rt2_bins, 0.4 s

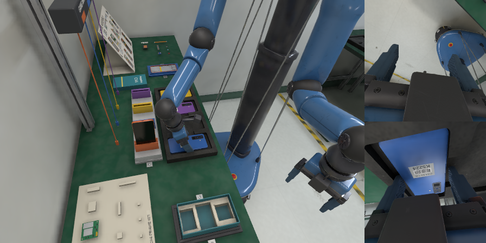R 439 40 34, -35 16 -92, -42 -91 0, 82. L 345 460 182, 0 0 -100, 0 -100 0, 94. Base. Camera 778 426 713, -42 -53 -73, -80 60 3

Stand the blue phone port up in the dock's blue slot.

0 128 128 128 128 128 128 62 128 128 128 128 128 128 0 128 128 128
